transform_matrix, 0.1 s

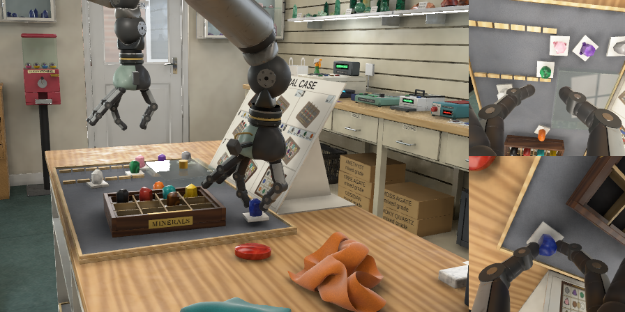R 631 -112 54, -5 8 -100, -56 83 9, 18, tips 0 -18 145, 23 103 129, 0 18 149, -23 103 129. L 495 342 141, 0 0 -100, 100 1 0, 31, tips 0 25 145, 23 -103 129, 0 -23 147, -23 -103 129. Base. Camera 230 -982 345, 37 90 -21, 93 -38 1
right matrix: -0.829 -0.556 -0.052 0.631 -0.559 0.826 0.075 -0.112 0.002 0.092 -0.996 0.054; gripper: 0.018; thumb: 0.000 -0.018 0.145; index: 0.023 0.103 0.129; middle: 0.000 0.018 0.149; ring: -0.023 0.103 0.129
left matrix: -0.007 1.000 0.000 0.495 1.000 0.007 -0.003 0.342 -0.003 0.000 -1.000 0.141; gripper: 0.031; thumb: 0.000 0.025 0.145; index: 0.023 -0.103 0.129; middle: 0.000 -0.023 0.147; ring: -0.023 -0.103 0.129
base: 0.000 0.000 0.000

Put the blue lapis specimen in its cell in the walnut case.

right matrix: -0.827 -0.560 -0.053 0.618 -0.563 0.823 0.074 -0.106 0.002 0.091 -0.996 0.084; gripper: 0.003; thumb: 0.000 -0.005 0.139; middle: 0.000 -0.001 0.142
left matrix: -0.008 1.000 0.000 0.495 1.000 0.008 -0.002 0.342 -0.002 0.000 -1.000 0.141; index: 0.023 -0.102 0.129
